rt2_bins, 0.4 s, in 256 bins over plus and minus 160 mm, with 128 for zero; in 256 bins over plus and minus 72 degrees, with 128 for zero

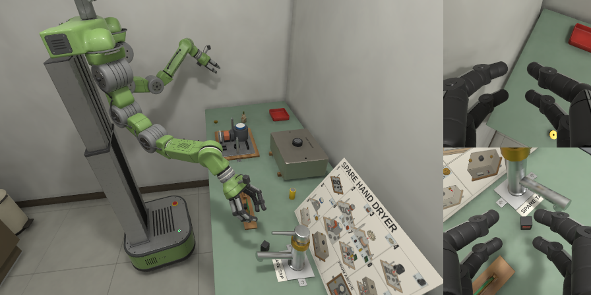R 459 -700 150, 40 -58 -71, -82 -57 -1, 38, tips 19 -27 147, 18 27 147, -18 27 147, -18 -27 147. L 621 370 321, 69 14 -71, 20 -98 0, 21, tips 19 18 147, 18 -18 146, -18 -18 147, -18 18 147. Base. Camera 254 -1192 807, 18 80 -58, 96 -28 -8

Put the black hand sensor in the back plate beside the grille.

0 124 100 99 118 121 126 178 128 128 128 128 128 128 128 128 128 128 128 128 128 127 128 128 128 128 213 128 128 128 128 128 128 128 128 128 128 128 128 128 128 128
